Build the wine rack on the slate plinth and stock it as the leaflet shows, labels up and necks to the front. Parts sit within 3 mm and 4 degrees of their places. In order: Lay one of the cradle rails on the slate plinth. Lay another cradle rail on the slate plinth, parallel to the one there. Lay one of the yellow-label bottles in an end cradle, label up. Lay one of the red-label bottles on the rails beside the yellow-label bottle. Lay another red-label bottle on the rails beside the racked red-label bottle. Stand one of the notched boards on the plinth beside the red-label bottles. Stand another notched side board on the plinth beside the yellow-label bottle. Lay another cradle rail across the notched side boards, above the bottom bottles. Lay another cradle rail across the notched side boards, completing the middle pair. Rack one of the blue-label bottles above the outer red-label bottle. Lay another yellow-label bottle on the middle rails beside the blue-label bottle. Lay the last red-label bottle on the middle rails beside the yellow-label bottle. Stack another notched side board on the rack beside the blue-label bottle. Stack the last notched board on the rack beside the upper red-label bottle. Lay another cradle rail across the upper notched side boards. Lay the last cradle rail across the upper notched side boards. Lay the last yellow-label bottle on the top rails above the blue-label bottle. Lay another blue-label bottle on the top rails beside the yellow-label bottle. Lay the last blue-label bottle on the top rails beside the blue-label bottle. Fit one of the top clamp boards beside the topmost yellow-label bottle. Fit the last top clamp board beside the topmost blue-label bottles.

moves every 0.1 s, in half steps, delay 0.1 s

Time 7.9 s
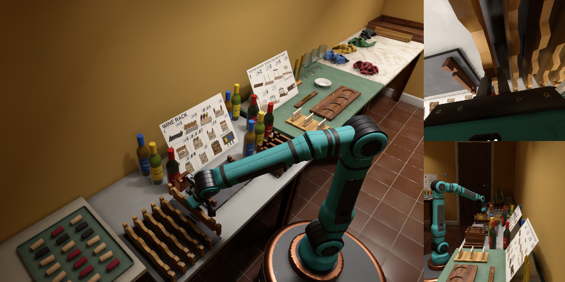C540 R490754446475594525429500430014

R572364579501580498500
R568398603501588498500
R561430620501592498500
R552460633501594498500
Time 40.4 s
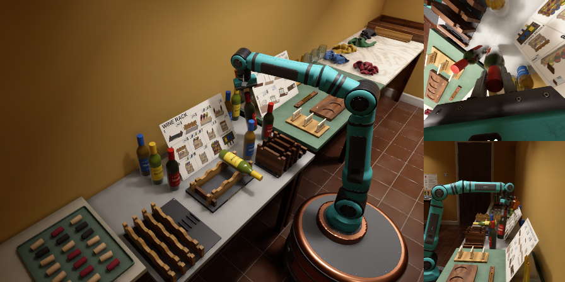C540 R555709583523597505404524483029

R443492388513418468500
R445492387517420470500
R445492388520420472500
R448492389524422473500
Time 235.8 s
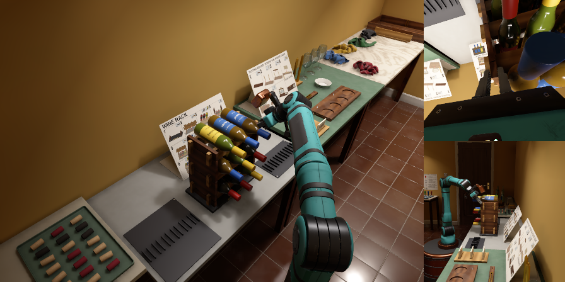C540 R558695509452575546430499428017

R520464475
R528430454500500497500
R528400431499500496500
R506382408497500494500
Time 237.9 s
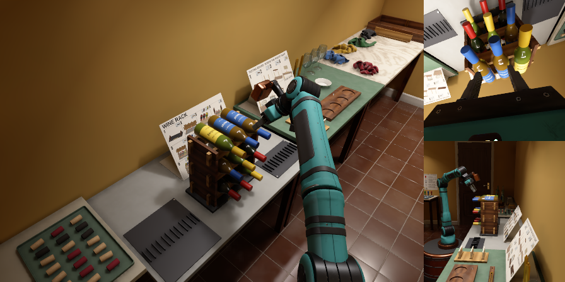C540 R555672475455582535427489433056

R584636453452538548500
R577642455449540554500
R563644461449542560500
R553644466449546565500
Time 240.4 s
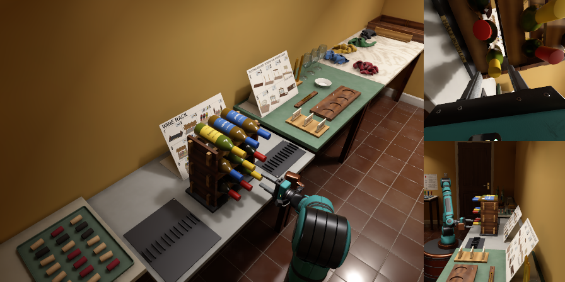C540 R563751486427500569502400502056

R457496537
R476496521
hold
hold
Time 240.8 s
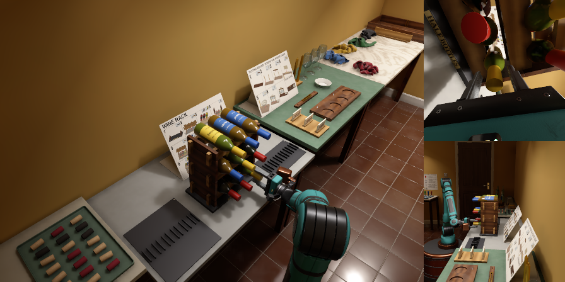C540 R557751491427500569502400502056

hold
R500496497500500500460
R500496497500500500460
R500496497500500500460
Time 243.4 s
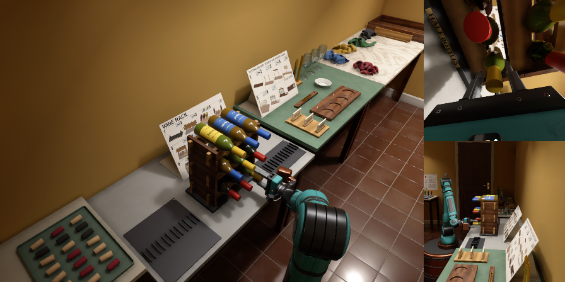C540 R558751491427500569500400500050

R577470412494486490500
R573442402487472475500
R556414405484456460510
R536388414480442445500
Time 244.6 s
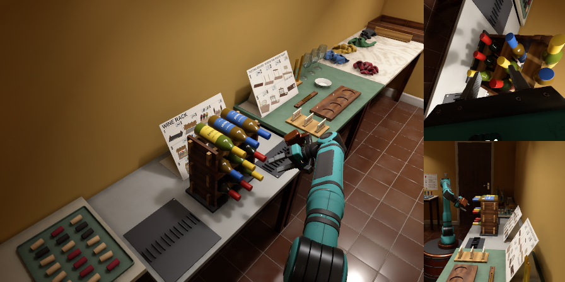C540 R570710464424564514435426485060

R441346527558452439500
R432346536564456445500
R424352543567460452500
R420362546566466460500
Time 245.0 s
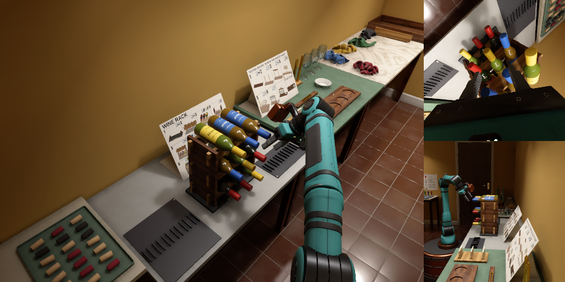C540 R562687468445582517423459451060

R427382545560472470500
R438406537548480480500
R456436528532488489500
R475462515518494495500
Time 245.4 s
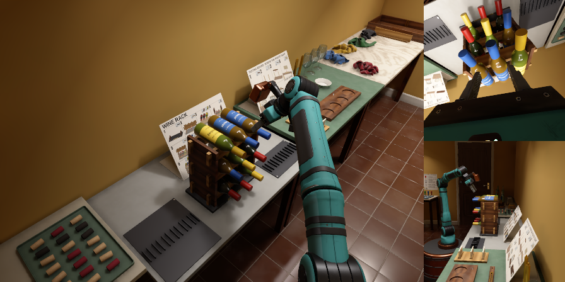C540 R551669475457584535428492431060

hold
R496492501
hold
hold
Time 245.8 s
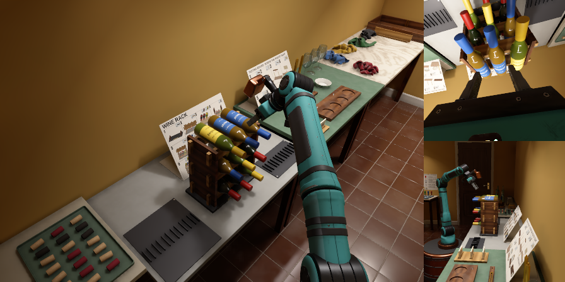C540 R548664477458582540430500428060

hold
hold
hold
hold
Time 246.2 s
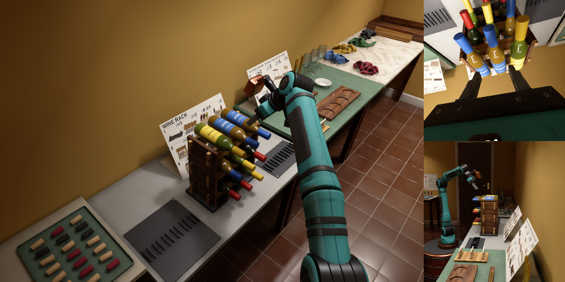C540 R548664477458582540430499428060

hold
hold
hold
hold
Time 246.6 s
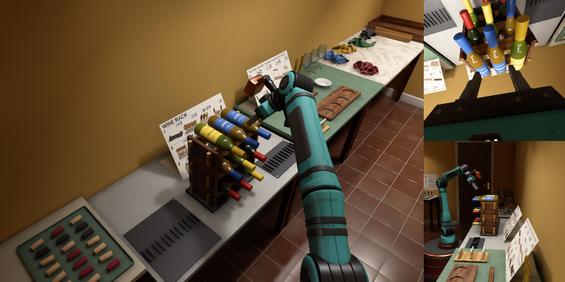C540 R548664477458582540430499428060

done
